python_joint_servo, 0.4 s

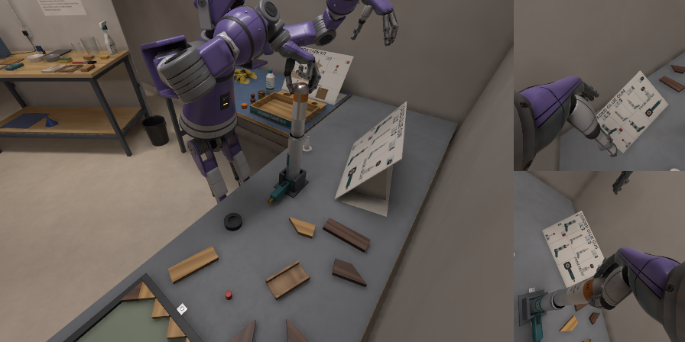R joints 118 27 -74 123 -109 89 -134, 399 23 1239, 24 -18 -95, 71 71 5, 36, tips 16 20 124, 24 69 125, 7 73 126, -10 44 56. L joints 106 58 -42 99 74 -109 30, 464 321 1333, 0 0 -100, -100 0 0, 96, tips 15 12 123, 21 -106 124, 4 -106 125, -13 -107 122. Torso joints 508. Base. Camera 789 -593 1546, -52 53 -67, 74 68 -3
right.servo_j([2.055, 0.463, -1.284, 2.149, -1.904, 1.558, -2.337])
right.gripper.move(0.036)
right.move_thumb(0.016, 0.020, 0.124)
right.move_index(0.024, 0.069, 0.125)
right.move_middle(0.007, 0.073, 0.126)
right.move_ring(-0.010, 0.044, 0.056)
left.servo_j([1.854, 1.019, -0.727, 1.720, 1.294, -1.901, 0.520])
left.gripper.move(0.096)
left.move_thumb(0.015, 0.012, 0.123)
left.move_index(0.021, -0.106, 0.124)
left.move_middle(0.004, -0.106, 0.125)
left.move_ring(-0.013, -0.107, 0.122)
torso.move(0.508)
base.move(0.000, 0.000, 0.000)

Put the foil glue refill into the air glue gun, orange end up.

right.servo_j([1.954, 0.481, -1.386, 2.234, -2.062, 1.511, -2.267])
right.gripper.move(0.022)
right.move_thumb(0.016, 0.043, 0.119)
right.move_index(0.023, 0.062, 0.123)
right.move_middle(0.006, 0.060, 0.121)
right.move_ring(-0.010, 0.043, 0.056)
left.servo_j([1.858, 1.018, -0.725, 1.721, 1.294, -1.904, 0.520])
